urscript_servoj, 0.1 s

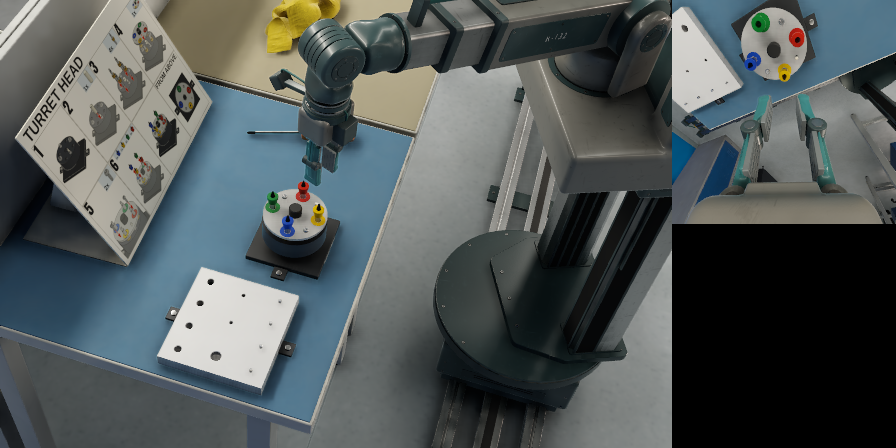R joints -24 102 55 55 0 -102 72, 559 230 999, 0 0 -100, -74 -68 0, 26. Torso joints 622. Camera 724 1187 2065, -13 -62 -78, -99 12 7
servoj([-0.4246, 1.7745, 0.055, 0.055, 0.0011, -1.7716, 1.2533])
rq_move(186)
set_torso([0.622])

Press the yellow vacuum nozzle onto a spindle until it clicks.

halt
